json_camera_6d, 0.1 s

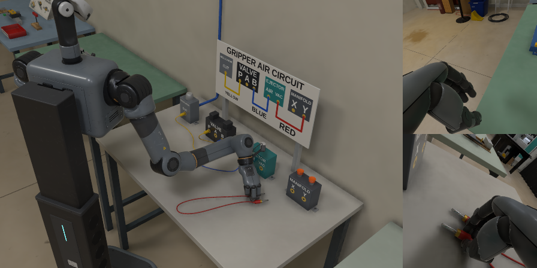R 212 250 1714, 3 81 59, 22 57 -79, 7, tips 17 37 122, 25 62 124, 6 60 123, -13 41 58. L -594 -224 2074, 14 53 84, 99 -8 -12, 26, tips 17 -26 123, 25 -68 125, 6 -69 124, -13 -40 67. Base. Camera 2059, 1 -82 -58
{"right": {"position": [0.212, 0.250, 1.714], "rotation": [0.975, -0.153, 0.162, 0.221, 0.571, -0.791], "gripper": 0.007, "thumb": [0.017, 0.037, 0.122], "index": [0.025, 0.062, 0.124], "middle": [0.006, 0.060, 0.123], "ring": [-0.013, 0.041, 0.058]}, "left": {"position": [-0.594, -0.224, 2.074], "rotation": [-0.003, -0.846, 0.532, 0.990, -0.076, -0.116], "gripper": 0.026, "thumb": [0.017, -0.026, 0.123], "index": [0.025, -0.068, 0.125], "middle": [0.006, -0.069, 0.124], "ring": [-0.013, -0.040, 0.067]}, "base": [0.000, 0.000, 0.000]}

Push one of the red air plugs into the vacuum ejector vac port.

{"right": {"position": [0.211, 0.246, 1.712], "rotation": [0.974, -0.155, 0.165, 0.225, 0.575, -0.787], "gripper": 0.000, "thumb": [0.019, 0.049, 0.117], "index": [0.024, 0.055, 0.122], "middle": [0.006, 0.054, 0.121], "ring": [-0.013, 0.042, 0.057]}, "left": {"position": [-0.593, -0.224, 2.073], "rotation": [-0.002, -0.846, 0.533, 0.990, -0.075, -0.115], "gripper": 0.026, "thumb": [0.017, -0.025, 0.123], "index": [0.025, -0.068, 0.125], "middle": [0.006, -0.069, 0.124], "ring": [-0.013, -0.040, 0.067]}, "base": [0.000, 0.000, 0.000]}
